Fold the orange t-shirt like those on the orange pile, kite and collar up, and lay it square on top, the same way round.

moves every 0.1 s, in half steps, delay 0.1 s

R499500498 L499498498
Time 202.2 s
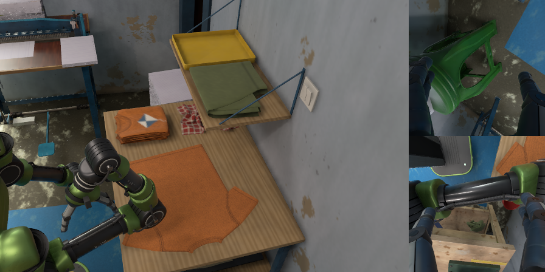C544 R430733399500600500585500553126t500425646i512574647m488574647e467758424 L434887589530588538422545457126t500575645i512426647m488426647e375825510

L494500499500498500500
L488504501499496498500t500499500i500501500m500501500
L478508503499492498500t500497501i500502501m500502501
L469512505499488496500t500493503i500505502m500505502
L459516507499484496500t500498501i500502501m500502501
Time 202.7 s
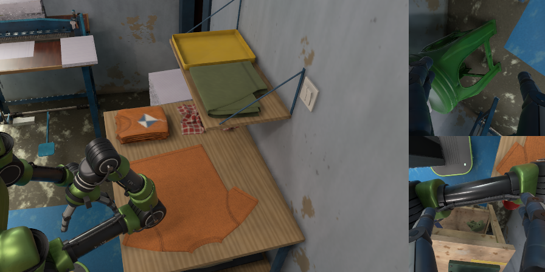C544 R430733399500600499585500553126t500425646i512574647m488574647e467758424 L431889589529588538424545454126t500572647i512428647m488428647e373826510

L450520508498480494500t500494502i500505502m500505502
L439524511497476495500t500502499i500499499m500499499
L431528509495472493500t500494501i500505501m500505501
L424528507495468493500t500501498i500500498m500500498
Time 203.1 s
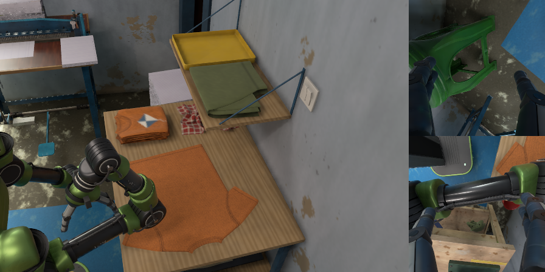C544 R430733399500600499585500553126t500425646i512574647m488574647e467758424 L422892591527588540432547444121t500569647i512431648m488431648e368829509

L419530506496464491500t500501499i500499499m500499499
L416530505496462491500t500494501i500505501m500505501
L415528504497462492500t500499499i500502499m500502499
L416526502497462492500t500499498i500502499m500502499
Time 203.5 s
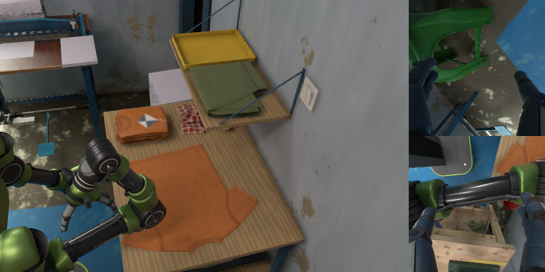C544 R430733399500600499585500553126t500425646i512574647m488574647e467758424 L409898592523587543447548431113t500565647i512435648m488435648e361833507

L418524498497460492500t500501499i500499499m500499499
L423520498497460492500t500490501i500507501m500507501
L424516497497460492500t500498500i500503500m500503500
L427512497497460492500t500497500i500502500m500502500
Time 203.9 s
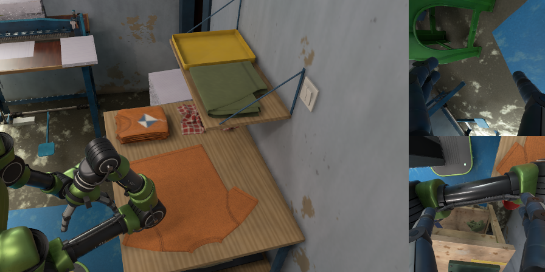C544 R430733399500600499585500553126t500425646i512574647m488574647e467758424 L397901592517587546465549420105t500561647i512438648m488438648e354837504

L432510496497460492500t500491501i500507501m500507501
L436506496500460493500t500501500i500499500m500499500
L439502496500460493500t500496500i500504500m500504500
L442496497500460493500t500503499i500500499m500500499
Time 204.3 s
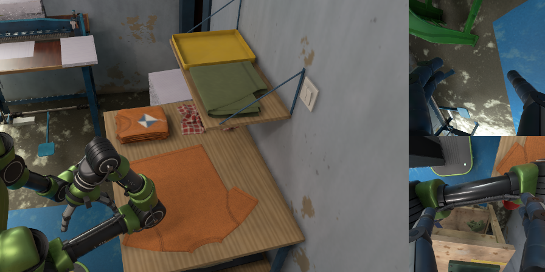C544 R430733399500600499585500553126t500425646i512574647m488574647e467758424 L387903592511587548483549414101t500558647i512440648m488440648e350840501

L446492499500460493500t500498500i500501500m500501500
L451488500501462492500t500490500i500507500m500507500
L457484501501462492500t500500499i500501500m500501500
L463478504503462491500t500493500i500506500m500506500
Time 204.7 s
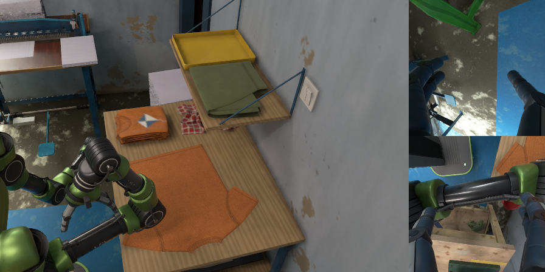C544 R430733399500600499585500553126t500425646i512574647m488574647e467758424 L378902592504587549504549413091t500553647i512445648m488445648e346841498

L467472506503462491500t500501499i500500499m500500499
L471466508503464491500t500495500i500503500m500503500
L478460510503464491500t500502499i500499499m500499499
L482456513503466491500i500500499m500500499
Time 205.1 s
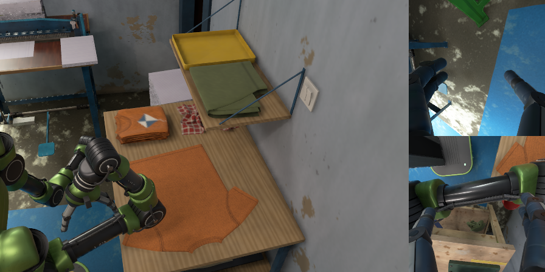C544 R430733399500600499585500553126t500425646i512574647m488574647e467758424 L373898593498586551524550417087t500551646i512447647m488447647e344842497

L485454513505466489500t500502499
L486452512504466488500t500498500i500501500m500501500
L487452509504464488500t500499500
L486452508502464489500t500497500i500503500m500503500
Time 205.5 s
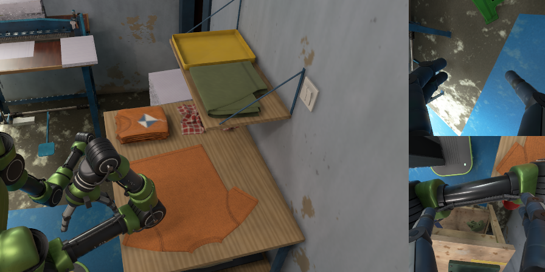C544 R430733399500600499585500553126t500425646i512574647m488574647e467758424 L371891595494585552543549424088t500552645i512447646m488447646e343842497

L486452505502464489500t500494500i500506500m500506500
L485452503501464487500t500498500i500501500m500501500
L487452499501464487500t500493500i500505500m500505500
L487452499500464486500t500500499i500502500m500502500
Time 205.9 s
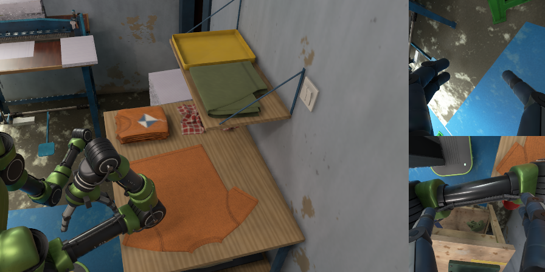C544 R430733399500600499585500553126t500425646i512574647m488574647e467758424 L368882596488586550562546436080t500548646i512451647m488451647e342842497

L488452496498464487500t500499500i500501500m500501500
L488452494498462487500i500502500m500502500
L490450492497464485500t500499500i500501500m500501500
L492452489497464485500t500497500i500502500m500502500
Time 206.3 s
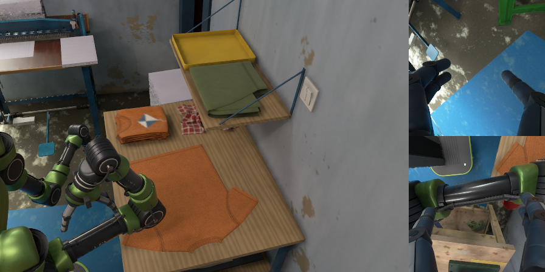C544 R430733399500600499585500553126t500425646i512574647m488574647e467758424 L366876596485587547575541448077t500547645i512453646m488453646e342842497

L492452489494464485500t500493500i500504500m500504500
L494452485494464485500t500497500i500503500m500503500
L496452483494464485500t500492500i500507500m500507500
L496450481494464485500t500499500i500501500m500501500
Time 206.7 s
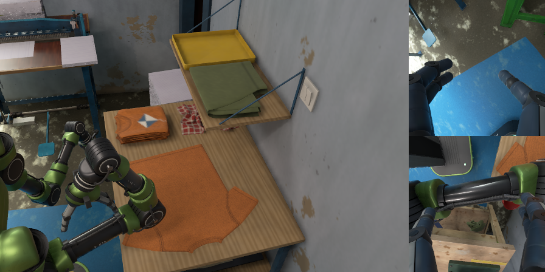C544 R430733399500600499585500553126t500425646i512574647m488574647e467758424 L365868594484590541589531466067t500541645i512457646m488457646e341842498

L498450480493464483500i500501500m500501500
L500450478490464482500i500502500m500502500
L501450477490464482500t500499500i500501500m500501500
L502450474490464482500t500498500i500501500m500501500
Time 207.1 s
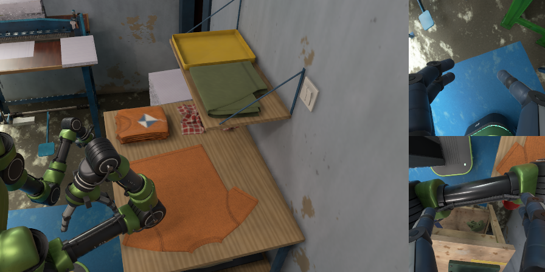C544 R430733399500600499585500553126t500425646i512574647m488574647e467758424 L365860590485593533596521483064t500541645i512459646m488459646e341842498

L505450472490464482500t500493500i500504500m500504500
L507448468489466481500t500498500i500502500m500502500
L510448469488466479500t500494500i500506500m500506500
L510448466488466479500t500501500i500503500m500503500
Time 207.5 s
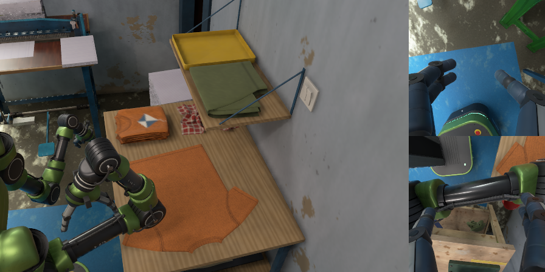C544 R430733399500600499585500553126t500425646i512574647m488574647e467758424 L366854586488596526599512499058t500536645i512461646m488461647e340842499

L512448465486466480500t500496500
L514446464485466479500t500493499i500505500m500505500
L515444462485468479500t500498500i500502500m500502500
L517446461485470479500t500495499i500505499m500505499
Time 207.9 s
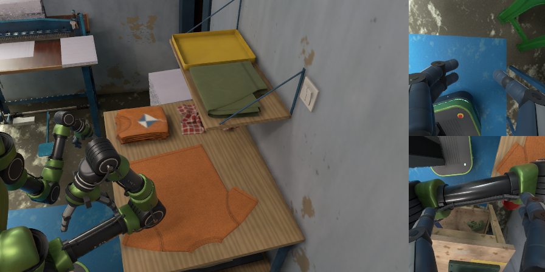C544 R430733399500600499585500553126t500425646i512574647m488574647e467758424 L368845581495598517598501517048t500531645i512466647m488466647e340841500

L517448461485470479500t500501501i500501500m500501500
L516450464485472481500t500499500i500501500m500501500
L516452467485476481500t500501501
L515458470489480484500t500498500i500501500m500501500
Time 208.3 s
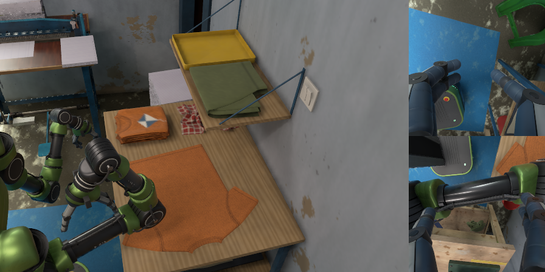C544 R430733399500600499585500553126t500425646i512574647m488574647e467758424 L371837575504599509594493533046t500531645i512468646m488468646e340841501

L513464474490484485500t500495499i500504500m500504500
L513470476492486489500t500499500i500501500m500501500
L510476483493490490500t500494499i500505500m500505500
L506484488495492493500t500502500i500502500m500502500
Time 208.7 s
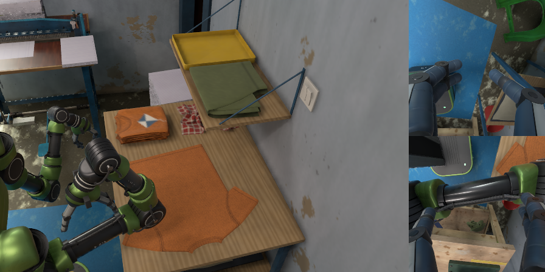C544 R430733399500600499585500553126t500425646i512574647m488574647e467758424 L374832571512599504590488542041t500528645i512470646m488470646e340840502

Lt500498500i500503500m500503500
Lt500503500i500501500m500501500
hold
L500498497t500502500
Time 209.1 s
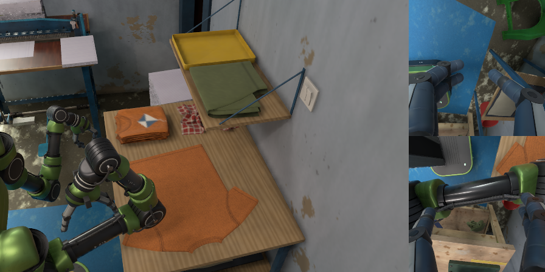C544 R430733399500600499585500553126t500425646i512574647m488574647e467758424 L374831570514599503588486545039t500529645i512472646m488472646e340840502

Li500499500m500499500
hold
hold
L499496496
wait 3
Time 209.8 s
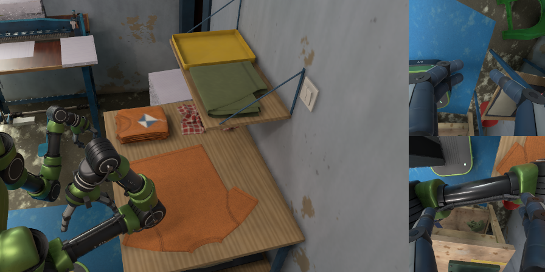C544 R430733399500600499585500553126t500425646i512574647m488574647e467758424 L374830569514599503588486545040t500529645i512472646m488472646e340840502

hold
R499496496 L499496498
R499490496e502492499 L499488498e501490502
R499482496e502484499 L499480498e501480502
R498470497e500474500 L499468498e500468500
R498460497e500464500 L499458498e500458500
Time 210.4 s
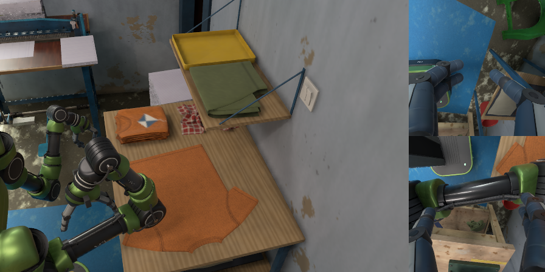C544 R430731399500600499585500553126t500425646i512574647m488574647e467756424 L374829569514599503588486545040t500529645i512472646m488472646e340838502

R499450498e500452500 L499448498e501450502
R499440498e500442500 L499438498e502444506
R500432497e500436500 L500432497e503440508
R499432496e502436499 L500432497e503440508
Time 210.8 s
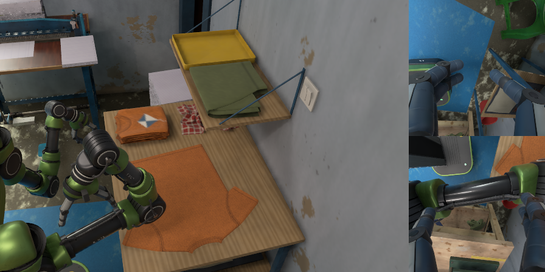C544 R430721399500600499585500553126t500425646i512574647m488574647e467747424 L374819570514599503588486545040t500529645i512472646m488472646e341830503

R499438496e502440499 L499436496e501442504
R498442497e500444500 L498440497e502444503
R499446498e500448500 L499444498e501446502
R499448498e500450500 L499446498e500446500
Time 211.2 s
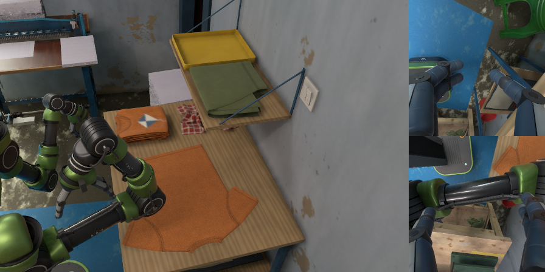C544 R430713399500600499585500553126t500425646i512574647m488574647e467737424 L374811569514599503588486545040t500529645i512472646m488472646e341821503

R500446497e502450499 L499444498e500444500
R499444496e502446499 L500442497e501442502
R499444496e502446499 L500442497e501442502
R498446497e500448500 L500444497e500444500
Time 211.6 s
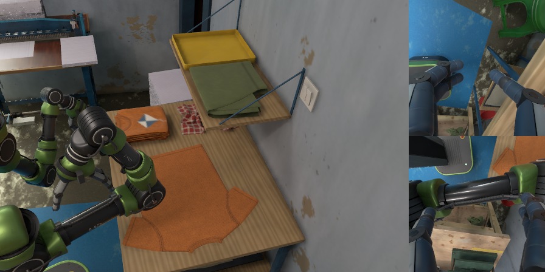C544 R430704399500600499585500553126t500425646i512574647m488574647e467728424 L374802569514599503588486545040t500529645i512472646m488472646e341812503

R498446497e500450500 L499444498e502444499
R498444497e500446500 L499442498e500442500
R499440496e502444499 L499440498e501442502
R499442496e502444499 L499440498e501442502
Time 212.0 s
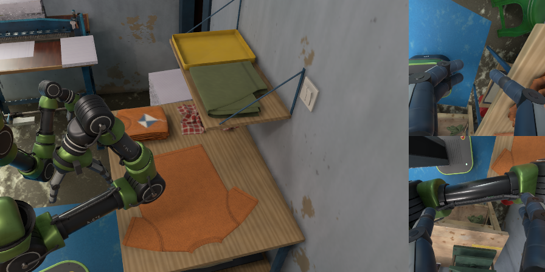C544 R430694399500600499585500553126t500425646i512574647m488574647e467719424 L374792570514599503588486545040t500529645i512472646m488472646e341803503

R500444497e502448499 L498442497e500444500
R500444497e500448500 L499442496e501444502
R499446498e500448500 L500444497e500446500
R498444497e500448500 L500444497e501444502
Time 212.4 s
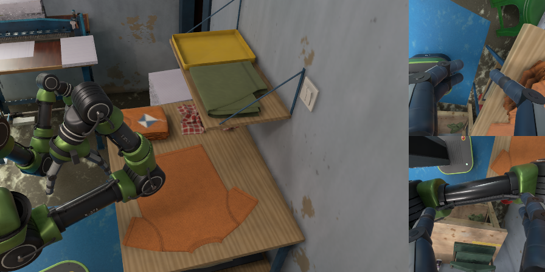C544 R430685399500600499585500553126t500425646i512574647m488574647e467711424 L374783569514599503588486545040t500529645i512472646m488472646e341794503

R498444497e500448500 L499444498e501444502
R499444496e502448499 L499444498e501444502
R499446496e502450499 L499444498e500444500
R499446496e502450499 L500444497e502444499
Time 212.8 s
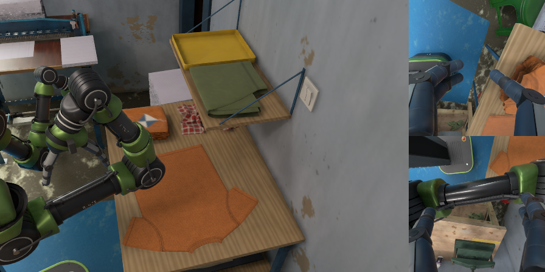C544 R430676399500600499585500553126t500425646i512574647m488574647e467702424 L374774570514599503588486545040t500529645i512472646m488472646e341785503

R499444496e500448500 L499442496e500442500
R498444497e500448500 L499442496e502444499
R498444497e500446500 L498440497e501442502
R498446497e500450500 L499444498e500444500
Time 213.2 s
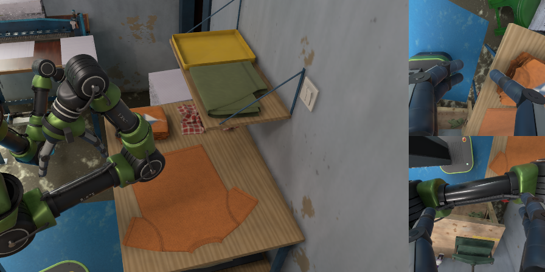C544 R430669399500600499585500553126t500425646i512574647m488574647e467693424 L374767569514599503588486545040t500529645i512472646m488472646e341776503

R499452496e500456500 L499450498e499446496
R499462496e502464499 L499460498e500452493
R499472496 L499472496e500466493
L499484496
